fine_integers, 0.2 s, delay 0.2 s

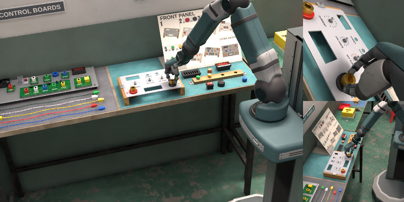R 300 -479 77, 1 1 -100, 41 -91 0, 9, tips 11 31 124, 18 65 125, 7 45 69. Base. Camera 742 1171 1117, -16 -81 -56, -97 24 -6
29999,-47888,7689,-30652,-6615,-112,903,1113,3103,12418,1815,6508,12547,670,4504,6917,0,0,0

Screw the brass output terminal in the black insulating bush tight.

29966,-47861,7695,-30651,-6593,-89,1455,1473,2585,12430,1450,6950,12531,669,4501,6836,-1,0,0
